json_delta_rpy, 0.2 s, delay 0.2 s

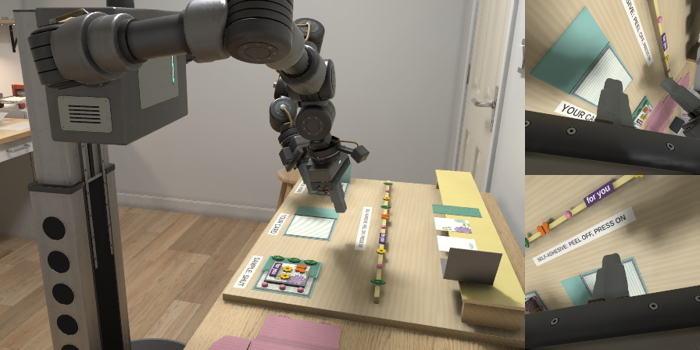R 563 -66 97, 27 19 -95, -25 -93 -26, 0. L 487 68 89, 45 -49 -75, 39 -65 66, 0. Base. Camera 603 -1050 474, -20 93 -30, 98 21 0

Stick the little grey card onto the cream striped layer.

{"right": {"position": {"x": 11.0, "y": -23.4, "z": 9.6}, "rotation": {"roll": 5.9, "pitch": -1.3, "yaw": -4.6}}, "left": {"position": {"x": 4.8, "y": -8.0, "z": -4.5}, "rotation": {"roll": 6.2, "pitch": 1.2, "yaw": -5.0}}}
